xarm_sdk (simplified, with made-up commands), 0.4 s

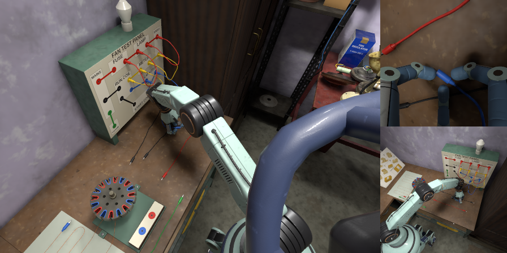R 477 -363 4, -30 -19 -93, 79 50 -36, 26, tips 0 -21 133, 18 10 132, -18 10 132. Base. Camera 140 236 852, 26 -58 -77, -88 -46 5
arm.set_servo_cartesian([476.8, -362.8, 4.2, -159.2, -0.1, 122.3])
arm.set_gripper_position(156)
arm.move_thumb(0.0, -21.2, 132.5)
arm.move_index(18.1, 10.5, 132.3)
arm.move_middle(-18.3, 10.3, 132.3)
base.move(0.0, 0.0, 0.0)

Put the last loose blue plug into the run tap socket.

arm.set_servo_cartesian([477.2, -362.6, 1.9, -159.2, -0.1, 122.5])
arm.set_gripper_position(104)
arm.move_thumb(0.0, -15.2, 132.5)
arm.move_index(14.1, 8.8, 132.9)
arm.move_middle(-14.4, 8.5, 132.9)
base.move(0.2, -0.1, 0.0)
